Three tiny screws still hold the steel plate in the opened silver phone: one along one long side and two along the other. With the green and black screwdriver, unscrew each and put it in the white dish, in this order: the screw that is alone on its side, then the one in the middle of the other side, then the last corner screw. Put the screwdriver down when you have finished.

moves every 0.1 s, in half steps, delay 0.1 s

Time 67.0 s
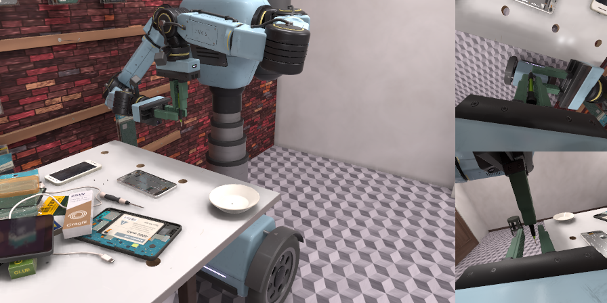C523 R469575494584500446446501416028e398584593 L469569491500600499416500555014e532525452

L463518413500526500500
L454522407500528500500
L451522407498530501500
L448522407498530501500
L448522407498528501500
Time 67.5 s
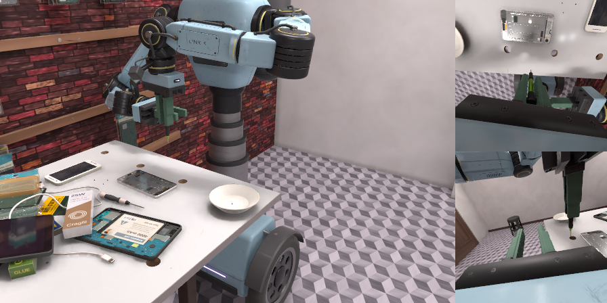C523 R469575494584500446446501416028e398584593 L460573468501600500431500573014e533528452

L450524405498528501500e462500509
L454524415497526502500e460498510
L460522430497522502500e458500511
L475524456498514501500
L487528480
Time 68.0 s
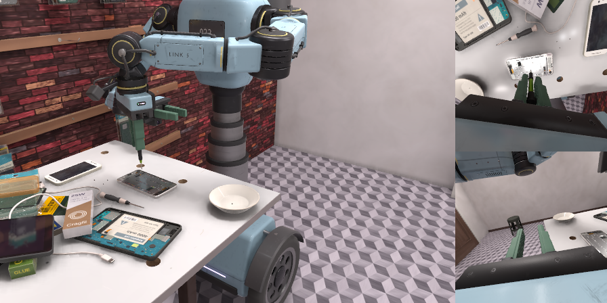C523 R469575494584500446446501416028e398584593 L448579446500600500451500587014e522528455

L496526495
L497520500
L500512500
hold
hold
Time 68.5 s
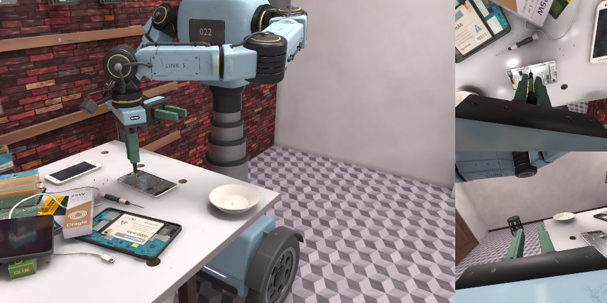C523 R469575494584500446446501416028e398584593 L446585443500600500453500588014e520531456

hold
L496508498500508500500
L495514496500512500500
L496512498500510500500
hold
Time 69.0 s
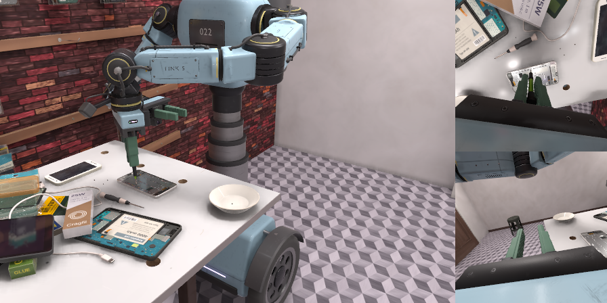C523 R469575494584500446446501416028e398584593 L446587443500600500458500591014e520532456

hold
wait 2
L500504500
L500506500
L500506500
L500504500
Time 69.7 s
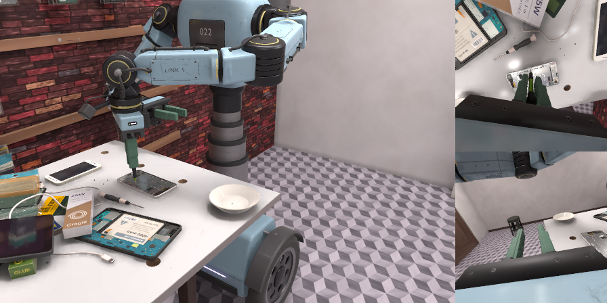C523 R469575494584500446446501416028e398584593 L446588443500600500459500591014e520532456

hold
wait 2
L500504500500478500500
L502504499500440500500
L502504499500414500500
L502504499500404500500
